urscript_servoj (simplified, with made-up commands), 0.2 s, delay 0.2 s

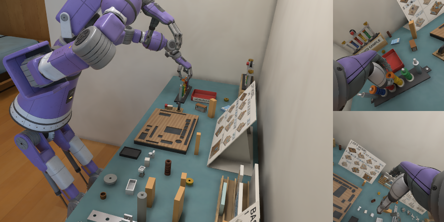R joints 140 20 -61 95 79 -115 69, 462 -26 1304, 0 0 -100, 100 0 0, 96, tips 15 -12 123, 21 106 124, 4 106 125, -13 107 122. L joints 72 90 -64 64 122 -43 -40, 428 644 920, 0 0 -100, -100 0 0, 18, tips 15 -31 124, 23 -65 125, 5 -64 125, -10 -43 56. Torso joints 434. Base. Camera 721 -963 1552, -21 86 -47, 96 27 6
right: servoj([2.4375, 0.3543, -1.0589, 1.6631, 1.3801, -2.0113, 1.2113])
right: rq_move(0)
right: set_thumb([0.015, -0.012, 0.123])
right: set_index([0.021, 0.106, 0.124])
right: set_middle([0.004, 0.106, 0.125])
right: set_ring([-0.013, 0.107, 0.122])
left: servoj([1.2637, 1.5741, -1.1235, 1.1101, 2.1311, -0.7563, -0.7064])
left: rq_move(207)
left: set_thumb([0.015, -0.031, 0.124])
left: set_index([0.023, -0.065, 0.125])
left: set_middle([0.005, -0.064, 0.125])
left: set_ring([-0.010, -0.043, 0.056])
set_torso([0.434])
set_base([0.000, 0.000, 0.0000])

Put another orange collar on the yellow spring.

right: servoj([2.4378, 0.3548, -1.0583, 1.6644, 1.3806, -2.0118, 1.2122])
left: servoj([1.2322, 1.5512, -1.1425, 1.0849, 2.1899, -0.7179, -0.7671])
left: rq_move(248)
left: set_thumb([0.017, -0.057, 0.114])
left: set_index([0.021, -0.049, 0.120])
left: set_middle([0.005, -0.051, 0.119])
